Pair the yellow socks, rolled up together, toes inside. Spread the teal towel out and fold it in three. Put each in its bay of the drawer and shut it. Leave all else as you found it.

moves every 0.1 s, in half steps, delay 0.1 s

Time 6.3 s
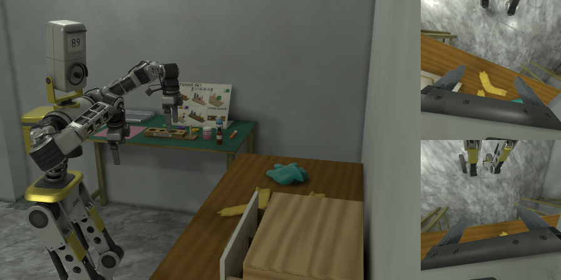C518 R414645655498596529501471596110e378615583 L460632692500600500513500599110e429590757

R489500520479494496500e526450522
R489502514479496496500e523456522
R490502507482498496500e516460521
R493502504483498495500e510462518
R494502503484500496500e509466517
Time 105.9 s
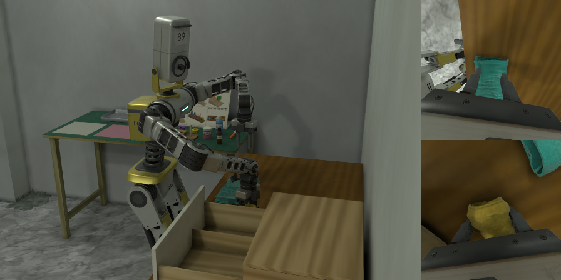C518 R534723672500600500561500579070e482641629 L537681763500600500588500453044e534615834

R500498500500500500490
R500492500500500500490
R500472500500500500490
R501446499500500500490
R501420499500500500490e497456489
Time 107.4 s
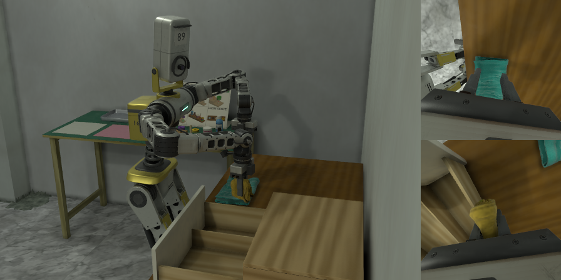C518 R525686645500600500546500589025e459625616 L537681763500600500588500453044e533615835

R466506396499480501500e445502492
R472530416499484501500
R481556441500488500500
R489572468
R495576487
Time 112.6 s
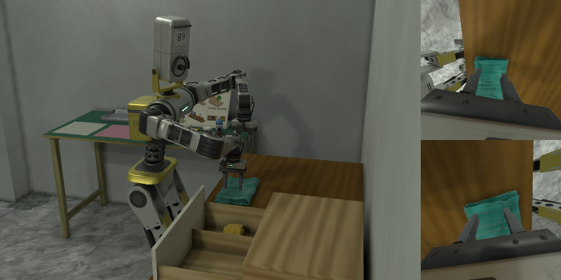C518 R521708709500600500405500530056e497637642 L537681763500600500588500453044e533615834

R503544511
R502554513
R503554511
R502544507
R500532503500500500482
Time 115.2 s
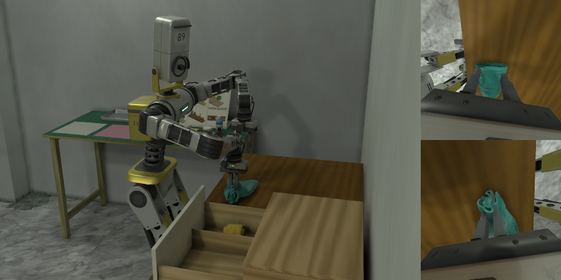C518 R522706707500600500405500530011e497637642 L537681763500600500588500453044e533615834

R505398480
R505398477499500501500e485440483
R506402467496500502500
R509406456493500502500
R510412440490500505500
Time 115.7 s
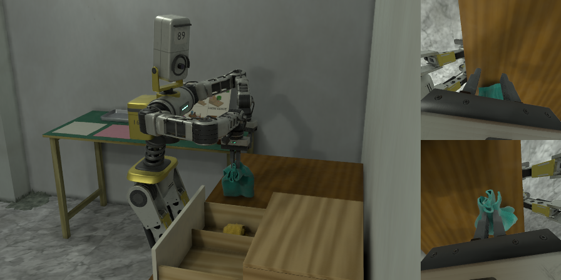C518 R523676699499600497405500530011e492619636 L537681763500600500588500453044e534614834

R511416428487500505500
R512424418485502505500
R512428412482500505500e468456487
R513430410480500506500e466440492
R513430410480500506500e463430498
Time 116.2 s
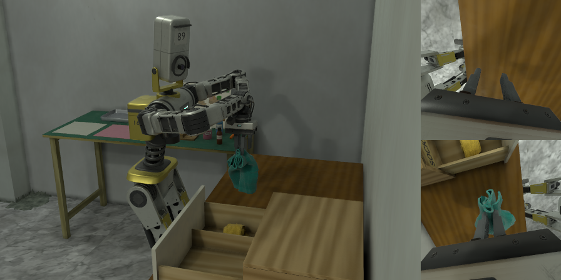C518 R526657680495599485405500530011e485610631 L537681763500600500588500453044e534614834

R512432415483500506500e462426503
R510438422485500505500e465432508
R508452439489502503500e473446511
R507468457490500502500e482462510
R504484479e492480509
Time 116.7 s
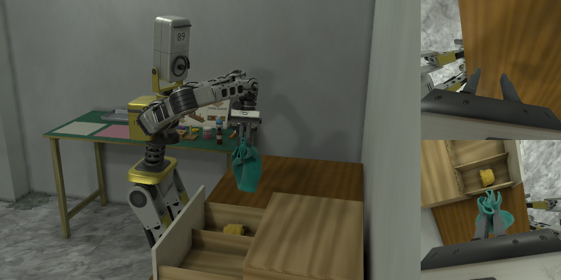C518 R529641659491595472405500530011e475591633 L537681763500600500588500453044e533614835

R501494493497500500500
hold
hold
hold
R492500476496500502500
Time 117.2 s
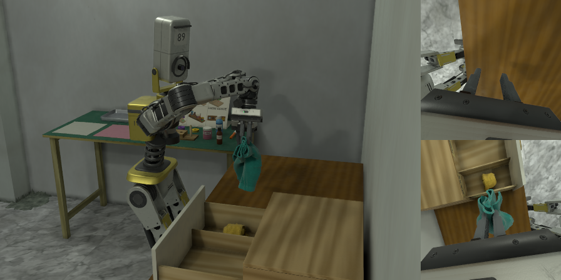C518 R529640658491595471405500530011e475590633 L537681763500600500588500453044e533615834

R483500445492500503500
R472500416489502503500e455494477
R466500399487502505500e446494476
R463500391485500505500e445510470
R463508388483500506500e450522469
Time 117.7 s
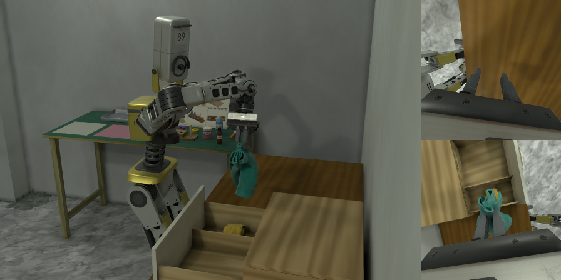C518 R522640636487591461405500530011e463591627 L537681763500600500588500453044e533615835

R466516391485500505500e452526472
R467526395485500505500
R469536402486500503500
R471546409489500503500
R472550413492500503500
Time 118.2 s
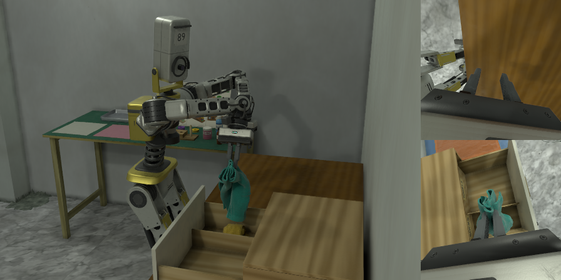C518 R514647611484586451405500530011e453598620 L537681763500600500588500453044e533615835

R474552420492500503500
R475552424
R477554429496500502500e474542487
R478554433497500500500e476544488
R480554437e479542491
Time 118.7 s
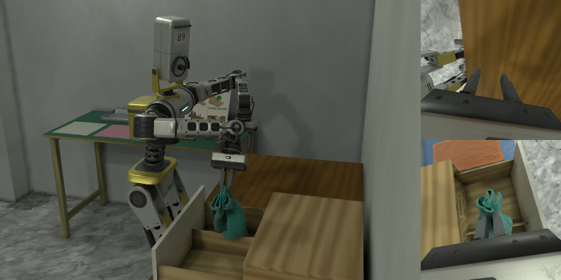C518 R507663588483583447405499530011e444612615 L537681763500600500588500453044e533615835

R480554440e481536493
R481556441e486532495
R483556445501500499500e490528496
R483556448504500498500
R484556452
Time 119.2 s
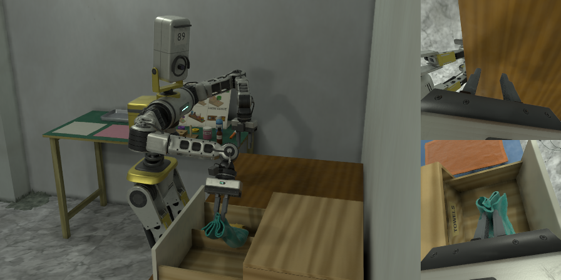C518 R502678572483584448405500530011e441620614 L537681763500600500588500453044e533615835

R485556455504500498500
R486556457504500498500
R487556458504500498500
R488554461504500498500
R488552461506500497500
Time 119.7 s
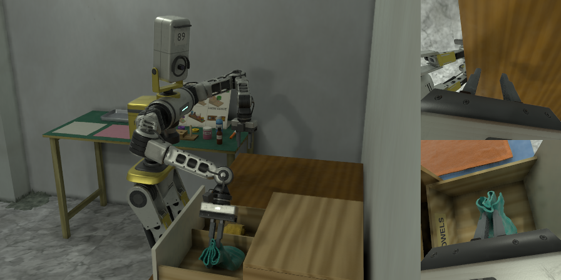C518 R498693560484586452405499530011e444623614 L537681763500600500588500453044e533615834

R488550461506500497500
R488548464506500497500
R488548466506500497500
R489546468504500498500
R492546473504500498500
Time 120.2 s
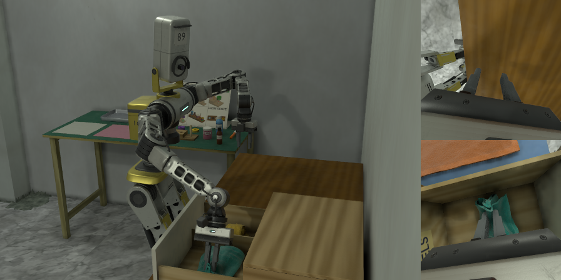C518 R495707551486589457405500530011e450628614 L537681763500600500588500453044e533615835

R495546482
R497544492
R500538500501500499510
R499524501
R499514501501500501506
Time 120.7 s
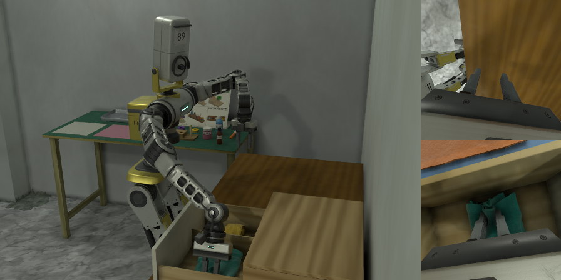C518 R494716548487590458405501530021e455634616 L537681764500600500588500453044e533614835

hold
R499508501501500501512
hold
R496506502500502500514
hold
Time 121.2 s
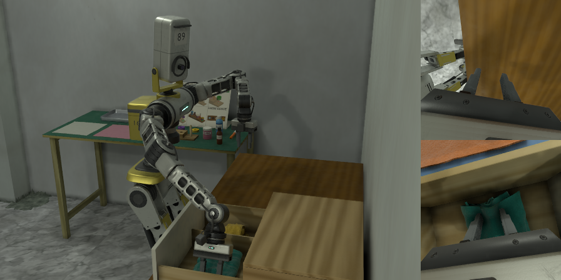C518 R494716548487590458405500530051e455634616 L537681763500600500588500453044e533615834

R496504502501500501519
R499500501
R500490503501500499500
R502470510503500497500
R505448515504500498500
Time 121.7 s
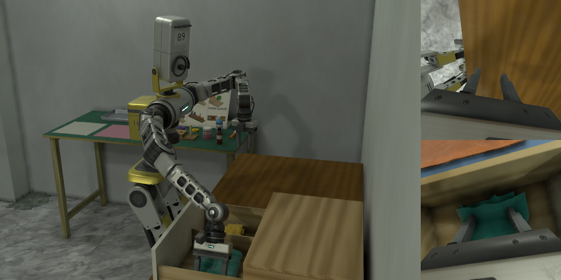C518 R494713549487590459405500530070e453632615 L537681763500600500588500453044e534615834

R506428520506500500500
R508416524507500498500
R508412527507500498500
R508412527507500498500
R509412525507500498500
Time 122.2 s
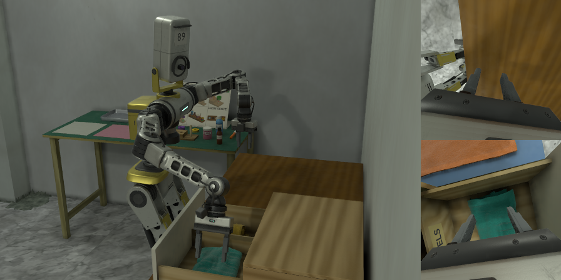C518 R496691556489593464405500530070e443624614 L537681763500600500588500453044e533615834

R509414525507502498500
R509414525507502498500
R508418524507500498500
R506434520e499480501
R505454513504500498500e501482501
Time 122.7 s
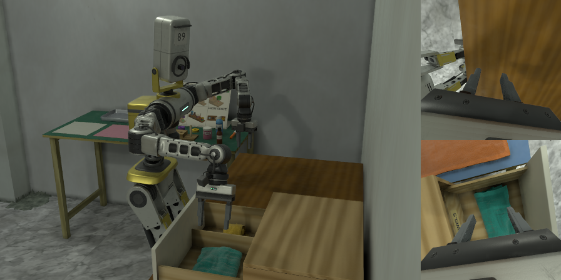C518 R498669562490595469405500530070e441619614 L537681763500600500588500453044e534615834

R504476507
hold
hold
hold
R482500516503500494490
R460500534507498487471
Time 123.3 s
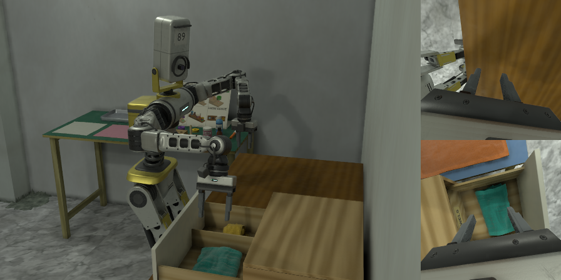C518 R499666563491595471405500530070e438619614 L537681763500600500588500453044e533615834

R438500551511498477500
R424500566513496471479
R413500575515496467500
R409500579516496466486e377586557
R413508580515496464500
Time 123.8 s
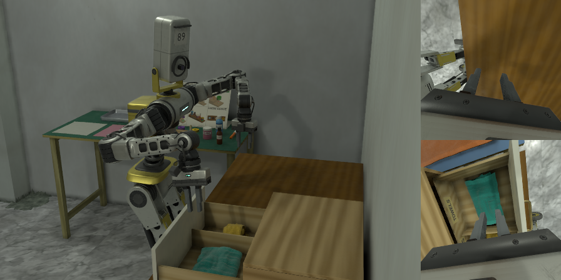C518 R482666577512597479406518529020e413631619 L537681763500600500588500453044e533615834

R423524579512494464495
R441546565503496465500e415588601
R462566555496498466500e434586608
R481578543493498469500
R494576533494500475500e459536587
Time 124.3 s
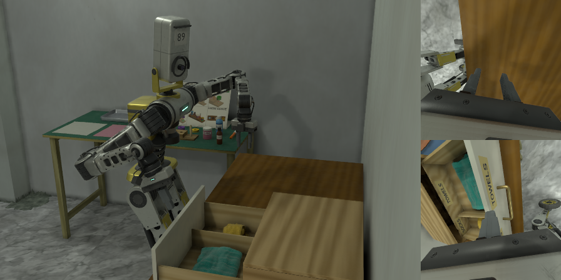C518 R464677597546587485417548526000e385658649 L537681763500600500588500453044e533615835

R510560515495500485500e472498545
R527544498e489476497
R548530484e506460456
R566518477e524460434
R583508474501500499500e543474425
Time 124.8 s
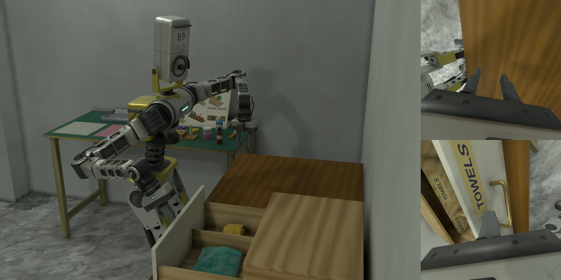C518 R469689598554582482422557525000e382655651 L537681763500600500588500453044e533615835

R594504470e560482422
R597502468e568476422
R597500468e573466426
R597498468e576446429
R595498466e581422431
